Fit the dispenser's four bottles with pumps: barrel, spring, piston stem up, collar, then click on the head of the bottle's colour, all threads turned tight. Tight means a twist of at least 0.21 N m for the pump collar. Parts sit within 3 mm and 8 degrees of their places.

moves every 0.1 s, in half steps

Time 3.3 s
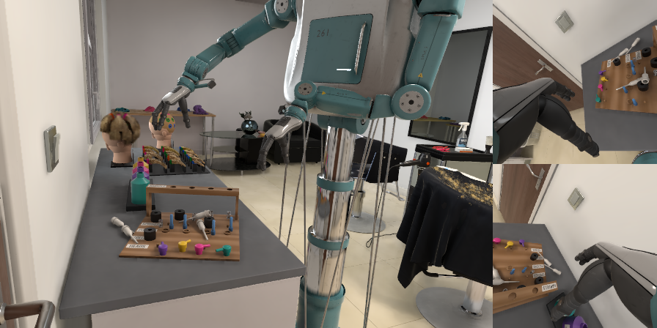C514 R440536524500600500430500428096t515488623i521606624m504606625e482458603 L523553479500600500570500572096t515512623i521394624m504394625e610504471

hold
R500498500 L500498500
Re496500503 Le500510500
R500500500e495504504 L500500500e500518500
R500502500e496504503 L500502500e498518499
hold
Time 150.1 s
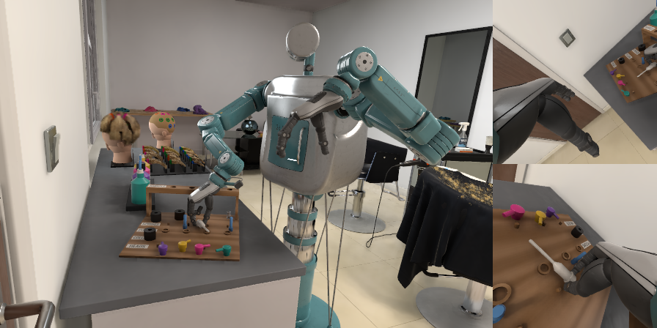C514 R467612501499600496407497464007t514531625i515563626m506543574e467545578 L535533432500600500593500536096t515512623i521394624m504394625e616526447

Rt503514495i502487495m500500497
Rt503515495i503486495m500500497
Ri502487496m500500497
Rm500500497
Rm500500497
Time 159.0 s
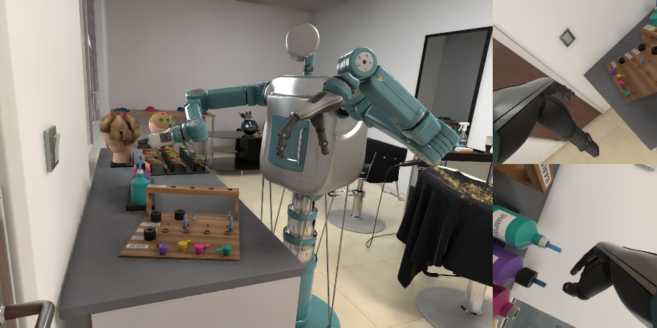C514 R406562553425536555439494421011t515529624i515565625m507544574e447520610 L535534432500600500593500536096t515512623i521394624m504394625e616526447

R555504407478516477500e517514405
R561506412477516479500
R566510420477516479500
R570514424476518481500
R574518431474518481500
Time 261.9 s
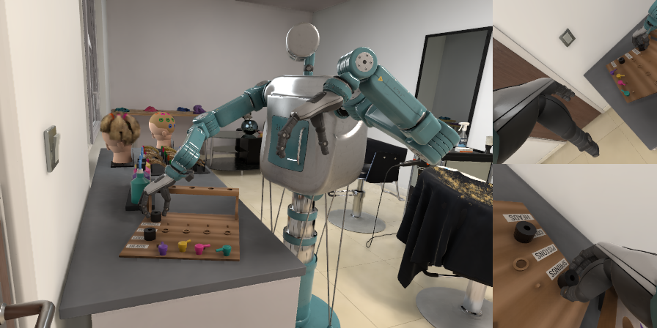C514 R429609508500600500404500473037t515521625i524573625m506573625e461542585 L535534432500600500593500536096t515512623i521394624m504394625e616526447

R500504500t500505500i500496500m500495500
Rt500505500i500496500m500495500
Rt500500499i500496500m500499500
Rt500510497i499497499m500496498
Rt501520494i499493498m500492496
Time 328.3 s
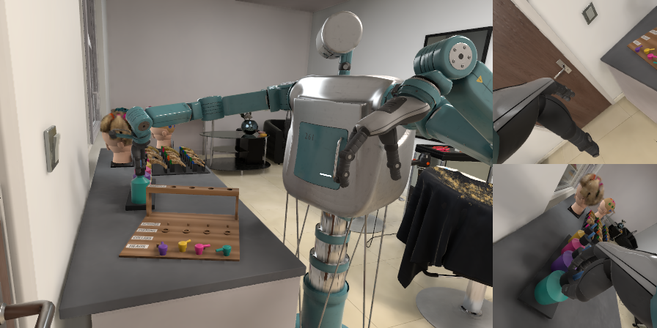C514 R404581543500600500479500598029t516525624i524568625m506570625e468522562 L555534383500600500593500536096t515512623i521394624m504394625e636526399

R500500500500474500500t500498500i500501500m500501500
R500500500500442500500t500498500i500502500m500502500
R500500500500414500500t500494500i500507500m500507500e503490599
R499500502500402500500i499507500
R500500500500400500500m500504500
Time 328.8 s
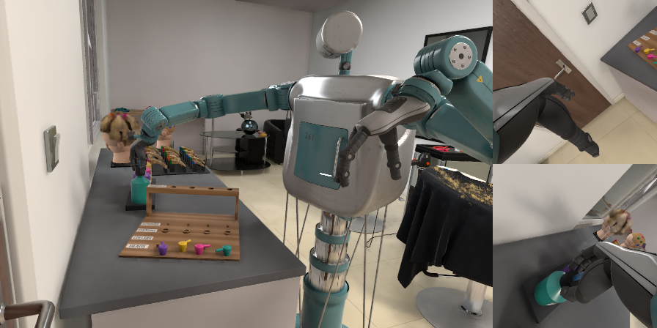C514 R404581543500600500429500571041t516519624i524574625m506576625e469521581 L555533383500600500593500536096t515512623i521394624m504394625e636526399

R500502500500398500500
R500500500498398499500
R500498500498398499500
R500500500498400499500e521480554
R499500502498410499500
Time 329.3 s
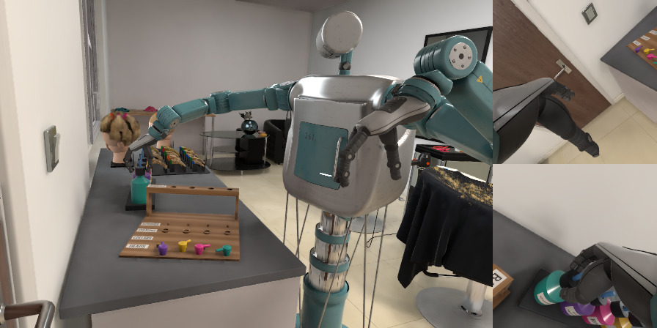C514 R405581543501600501401501484044t516518624i524576625m506577625e475517601 L555533383500600500593500536096t515512623i521394624m504394625e636526399

R497498501497420501500
R497498501497426501500
R497498501500428500500
R497500501500430500500t499501500m500499500
R500500500499440502500t499506500i500495500m500495500
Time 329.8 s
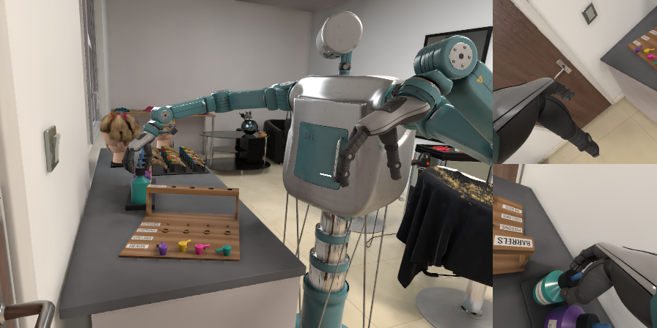C514 R404581543501600500434501425044t515518624i524576625m506577625e476518602 L555533383500600500593500536096t515512623i521394624m504394625e636526399

R500500500499456502500t500505500
R501500498500474500500t500504500i500495500m500495500
Rt500499500i500495500m500495500
Ri500495500m500495500
Ri500495500m501495500
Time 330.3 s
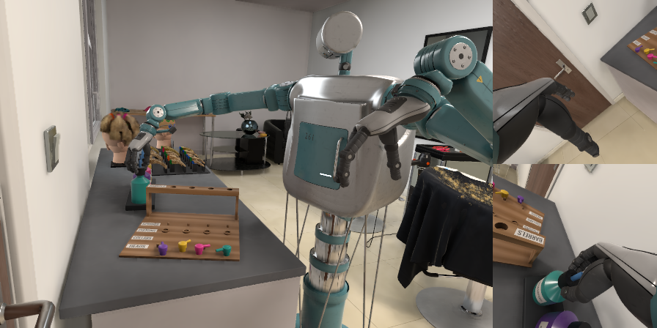C514 R404581543500600500452500412033t515520624i524568625m506569625e475519599 L555534383500600500593500536096t515512623i521394624m504394625e636526399

Ri500495500m501495500
Ri500499500m500495500
R499500502500518500500m500497500
R501502503501546498500t501511498i499495498m499496498
R501502503500564500500t502520495i499490497m499492496
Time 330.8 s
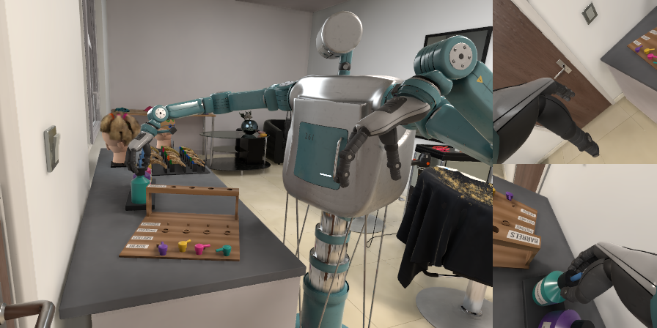C514 R404581543500600500439500421029t515521624i524566625m506564626e476518601 L555534383500600500593500536096t515512623i521394624m504394625e636526399

R502502501500570500500t501516497i499491498m500493497
R502500501500572500500t501517497i499490498m500492497
R503500499500574500500t502519495i498489497m500491496
R501502498500584500500t503522494i498488496m499489495
R501502498500598500500t503524493i498486496m499488495
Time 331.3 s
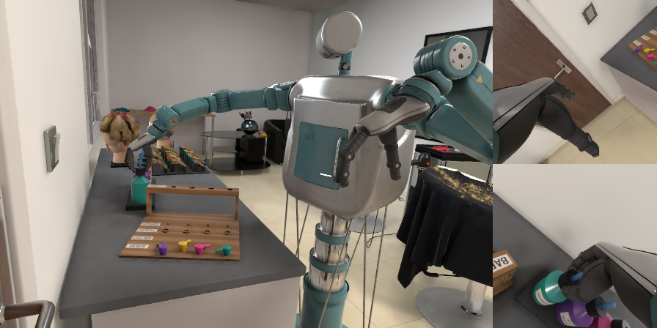C514 R404581543500600500402500478027t514523624i524565625m506564625e476517602 L555533383500600500593500536096t515512623i521394624m504394625e636526399

R501500498500608500500
R501500498500610500500i498487496e471512423
R500500496500612500500
R500500496501612498500
R502500496501606498500
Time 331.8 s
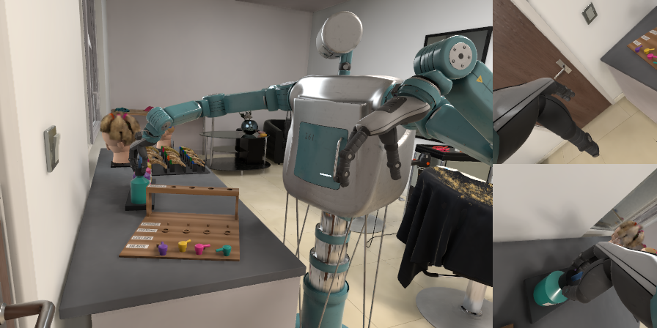C514 R404581543500600499429500571027t513523624i523565625m506564625e469521581 L555533383500600500593500536096t515512623i521394624m504394625e636526399

R502500496501598498500
R502500496501586498500t504519495i499490497m500491496
R505500496501550498500t501506499i500497499m500497499
R505500496500514500500t500499500i500501500m500501500
R502500496500494500500t499498500m500501500
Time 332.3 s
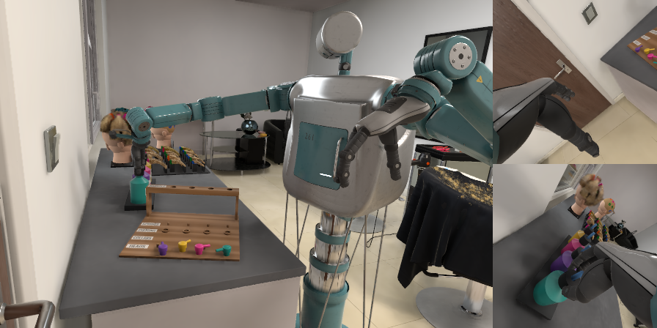C514 R404581543499600500480500598029t514522624i524567626m506566626e468523562 L554534383500600500593500536096t515512623i521394624m504394625e636526399

R502500496501482498500t500498500i499501500m500501500
R502500496499452497500t500498500i499501500m500502500e497492560
R501502498498422499500t500495500i500506500m500507500
R502502501498406499500t501495500i500509499m500510499
R502500501500400500500t501498500
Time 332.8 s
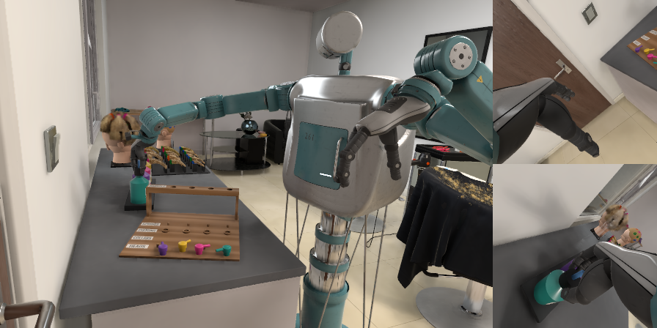C514 R404581543500600500441500581038t514518624i523571626m506571626e468522579 L555534383500600500593500536096t515512623i521394624m504394625e636526399

R500500500500400500500i500504500m501504500e520482595
R500500500500400500500i501500500m501500500
R500500500498398499500i500499500
R502500501498400499500i500499500m500499500
R500498500498408499500
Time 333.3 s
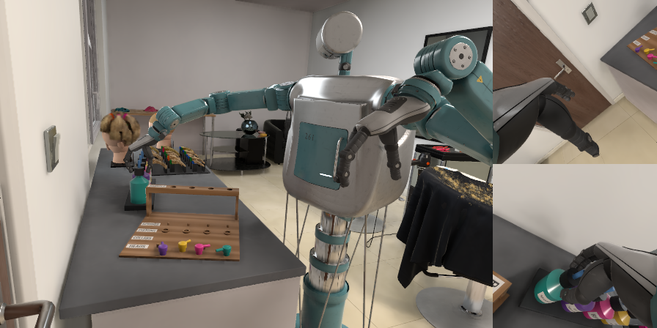C514 R404581543500600500400500500045t515517624i524577625m507577625e475518600 L555534383500600500593500536096t515512623i521394624m504394625e636526399

R498500499498416499500
R497500501498422499500
R496500503500426500500
R497498501499428502500
R498498499499438502500t501505500i500495500m500495500
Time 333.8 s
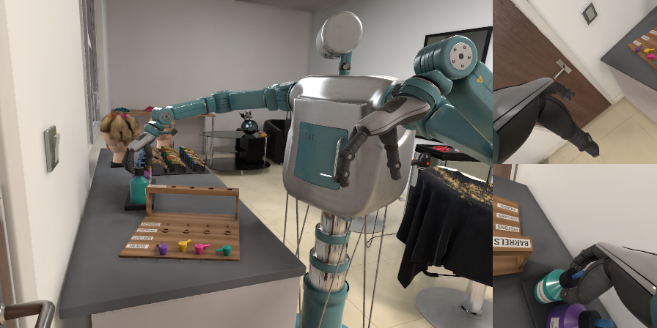C514 R404581543500600501426501432044t515517624i524576625m507576625e476518603 L555534383500600500593500536096t515512623i521394624m504394625e636526399

R501500498499454502500
R501500498500472500500i500495500m500495500e492500485
R500500500500488500500t500504500i500495500m500495500
Ri500495500m500495500
Rt500503500i500495500m500495500
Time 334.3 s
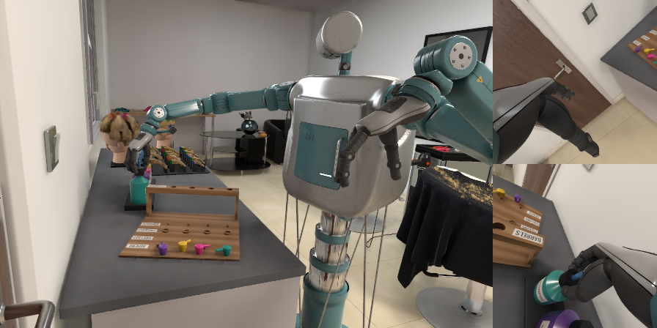C514 R404581543500600500449499414030t515523624i524568626m507568626e475519600 L555534383500600500593500536096t515512623i521394624m504394625e636526399

Rt500499500i500499500m500499500
Rt501509498i499495498m500496498
R502502501501504498500t501519495i499491497m499492496
R501502503501528498500t502526492i498487496m499488495
R501500503500556500500t502524493
R502500501500568500500i498487497m500488496
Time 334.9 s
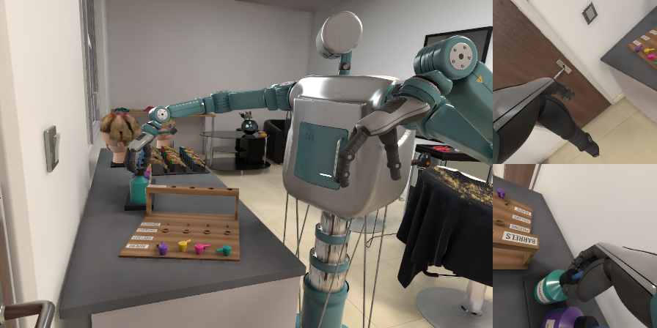C514 R404581543501600500438501422027t515526624i524567625m506567625e476517602 L555534383500600500593500536096t515512623i521394624m504394625e636526399

R502502501500570500500
R500502500500572500500
R500502500500576500500
R500502500500588500500
R500502500500602500500
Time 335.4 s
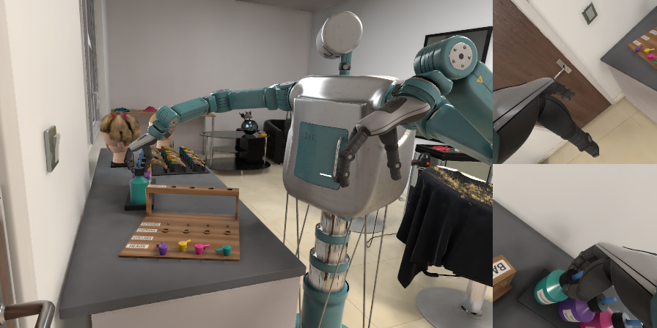C514 R404581543500600500401500487027t515526624i524567625m506568625e475517601 L555534383500600500593500536096t515512623i521394624m504394625e636526399

R500502500500608500500
R500502500503610499500
R502502501503610499500
R502500501500608500500e479512396
R502500501500602500500
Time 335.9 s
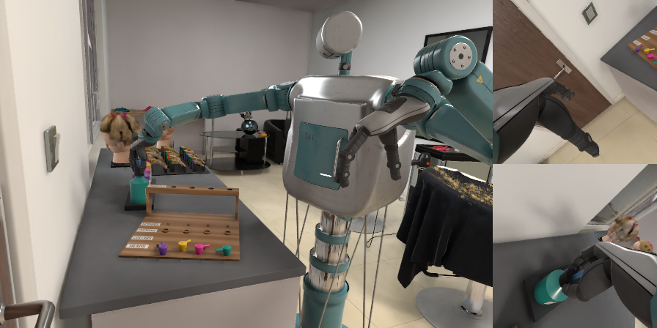C514 R404581543500600499436501576027t515526624i524567625m506567625e468522579 L555534383500600500593500536096t515512623i521394624m504394625e636526399

R500502500501592498500
R502500501501570498500t501514497i499493498m500494498
Rt500501500i500499500m500499500
R502500501502502501500t500499500i500501500m500501500
R502500501502490501500t500499500i500502500m500502500
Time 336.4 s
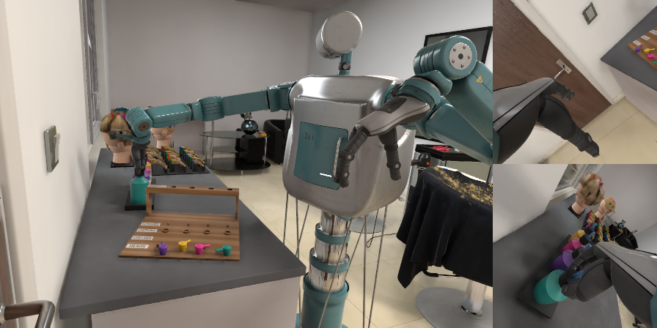C514 R404581543500600500479500598030t516524624i524568626m506568625e468523561 L554534383500600500593500536096t515512623i521394624m504394625e636526399

R500502500500472500500t500499500i500502500m500502500
R497502501500436500500t499498500i500502500m500503500e500492584
R499500502500408500500t499494500i499508500m500507500
R501500503498398499500i500506500m500507500
R500500500498396499500m500504500
